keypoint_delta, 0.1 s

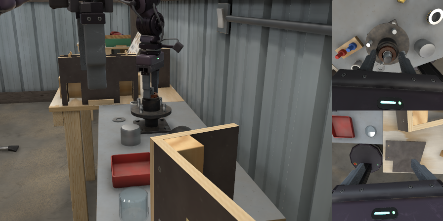R -98 82 426, 0 100 0, 31 0 -95, 110. L -46 262 990, 0 100 0, -35 0 -94, 53. Base. Camera 382, 0 31 95, 100 -1 0

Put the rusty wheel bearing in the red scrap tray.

R500500500 L500500500509499523491500476 B500500500
